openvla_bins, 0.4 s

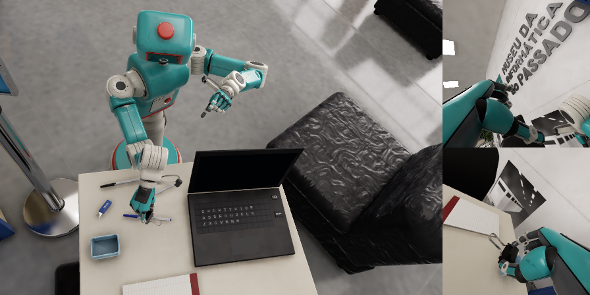R -192 177 819, -5 68 73, -36 67 -65, 14, tips 10 14 82, 11 48 83, 4 29 41, -6 27 38, -14 27 34. L -38 -90 804, -60 76 -24, -28 9 96, 47, tips 10 8 81, 10 -69 82, 4 -29 49, -7 -26 44, -14 -26 39. Camera 994, 21 -48 -85

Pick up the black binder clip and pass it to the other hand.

147 103 119 121 121 85 0 128 128 128 128 128 128 128 128 128 128 128 128 128 128 128 134 133 127 96 161 91 189 128 128 128 128 128 128 128 128 128 128 128 128 128 128 128
